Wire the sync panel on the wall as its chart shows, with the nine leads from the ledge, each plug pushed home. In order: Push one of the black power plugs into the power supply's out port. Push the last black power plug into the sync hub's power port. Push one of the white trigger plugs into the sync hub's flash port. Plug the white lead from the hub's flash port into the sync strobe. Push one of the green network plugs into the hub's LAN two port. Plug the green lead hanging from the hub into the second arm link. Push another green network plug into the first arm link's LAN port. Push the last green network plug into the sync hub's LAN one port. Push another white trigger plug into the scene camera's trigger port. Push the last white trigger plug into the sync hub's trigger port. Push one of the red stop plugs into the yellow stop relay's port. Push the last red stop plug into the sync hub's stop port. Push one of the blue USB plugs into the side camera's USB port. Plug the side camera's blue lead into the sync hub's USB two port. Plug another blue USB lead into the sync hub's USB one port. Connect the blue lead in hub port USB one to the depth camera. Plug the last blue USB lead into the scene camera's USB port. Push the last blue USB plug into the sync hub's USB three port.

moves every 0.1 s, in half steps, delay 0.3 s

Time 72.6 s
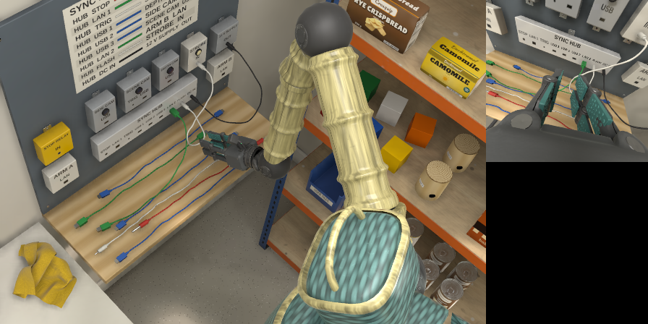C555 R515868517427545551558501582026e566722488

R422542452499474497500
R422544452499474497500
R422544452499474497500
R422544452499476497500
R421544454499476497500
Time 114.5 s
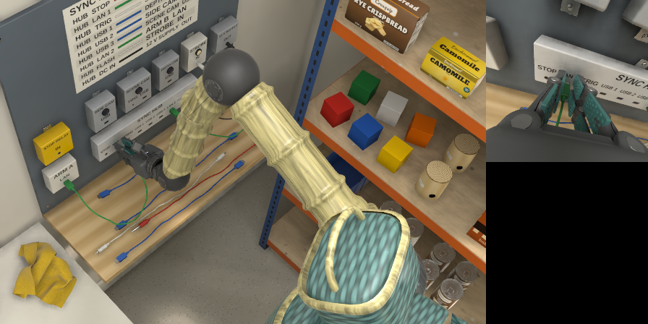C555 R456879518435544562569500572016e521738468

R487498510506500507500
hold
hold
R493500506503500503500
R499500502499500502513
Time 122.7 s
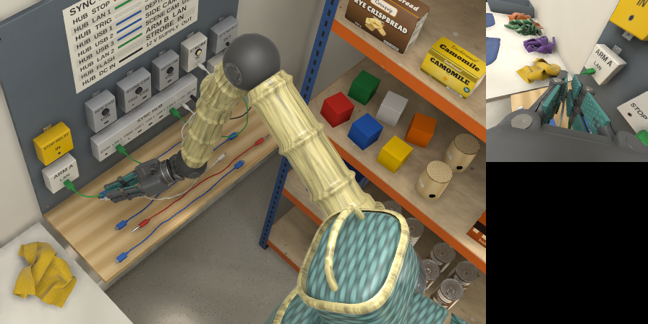C555 R455873479412545484482500598010e532731472

R523456563502538501500
R524458561502538501500
R523456563500538500500
R522458564500538500500
R524458565503538499500e490468455
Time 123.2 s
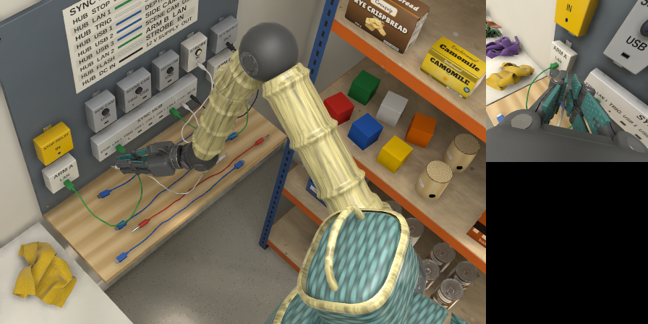C555 R461861496412545514516501599010e538720469

R522458564503538499500e485470451
R520460559500534500500e483474455
R517464556500532500500e483480457
R513472548500528500500e481486460
R510478540503524499500e481492467
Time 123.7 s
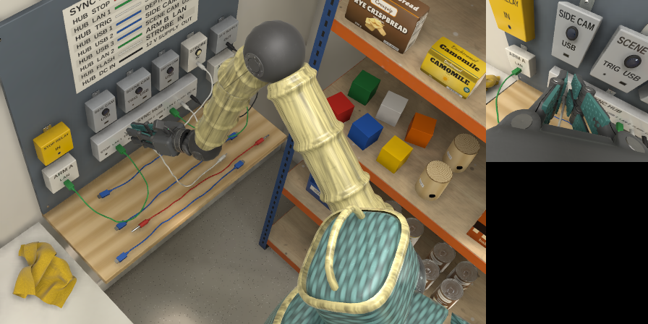C555 R467851511421545541546500589010e539710460

R504484527503516499500e484494475
R501490515500510500500
R500496506
hold
hold
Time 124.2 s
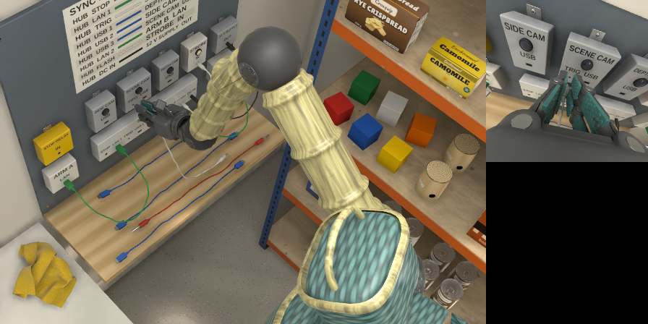C555 R471843525434545560567500574010e536707451

hold
hold
hold
hold
R498500499
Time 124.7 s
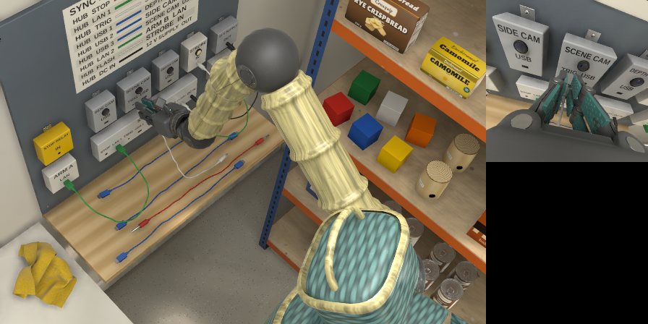C555 R471843526435545561569500572010e535707451

hold
hold
hold
hold
R497504503503508499500
R493508506503516499500
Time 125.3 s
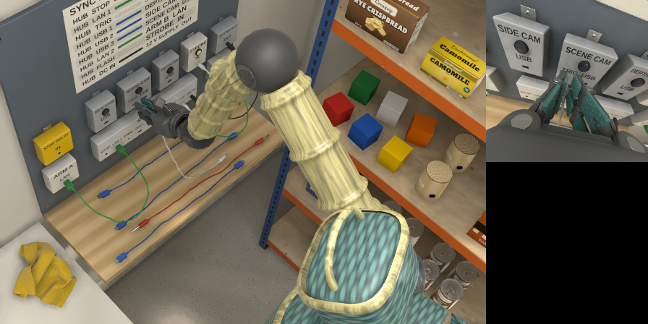C555 R471843526435545561569500572010e535707451

R489506506
R492502505
R495500509
R493500512
R493500508
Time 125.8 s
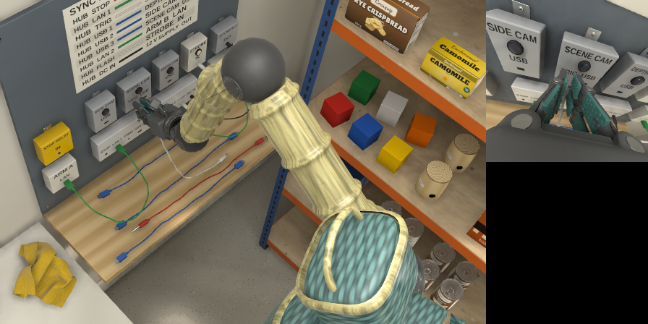C555 R469844527440545566574499567010e529709446

hold
hold
R492500510505502504500
R486500514508502507500
R483498517509500510500
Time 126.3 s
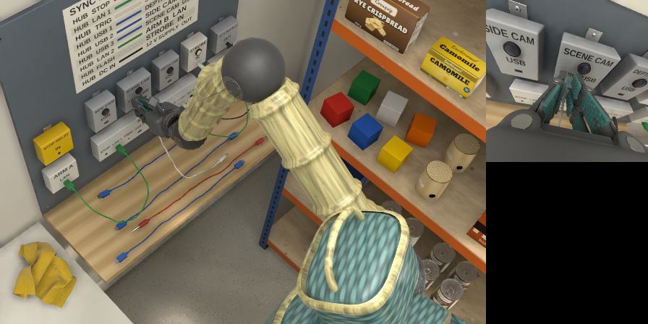C555 R468844528440545566574499567010e529709447

R482498519509500510500
R487500516512500513500
R489500513516500515500
hold
hold
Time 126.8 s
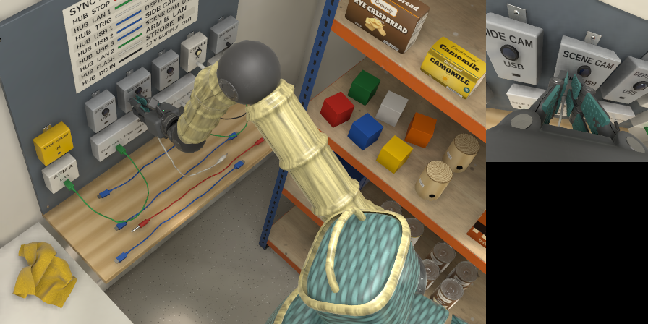C555 R466844530438540568574500567010e527712448

R488498515505502504500
hold
hold
R493498508504500501500
R497498501502500501513
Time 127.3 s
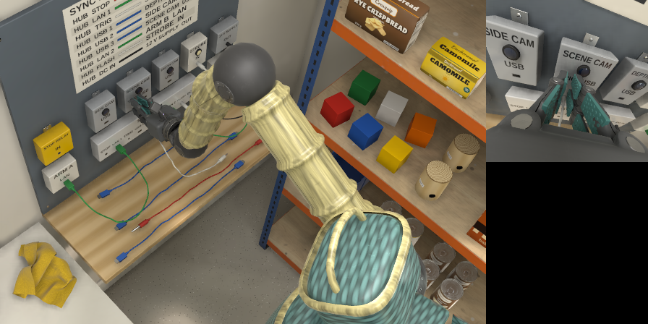C555 R467844530436533570574500567010e525715449

R500500500500502500500
hold
R501498498502500501500
R501496496
R508490490
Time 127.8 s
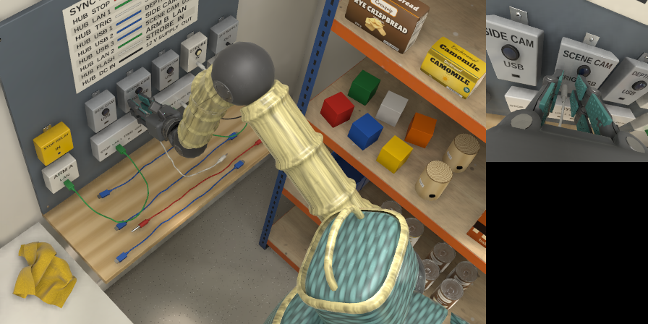C555 R467845530437533570574500567024e525714449

R513482484
R516478481
R516480481
R511488489
hold
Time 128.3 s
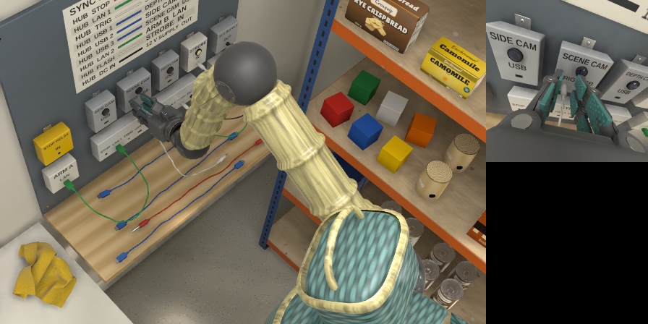C555 R469842527437532570574500567024e526713447

hold
hold
R511500494498502499500
R528504489495508496497
R550516487493516495500
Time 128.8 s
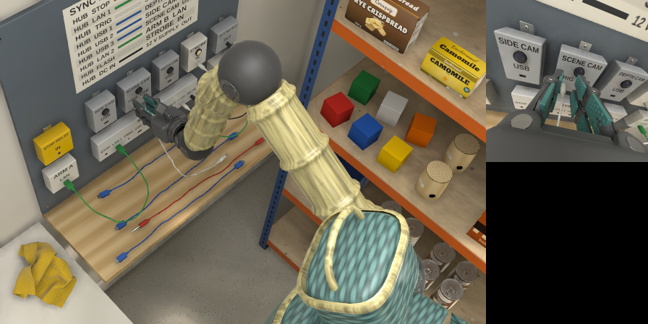C555 R470840526437532570574500567024e527710445

R566530489491522495500
R574548497491530495500
R574562508491534495500
R570572514493536495500
R566578519493536495500e448560506
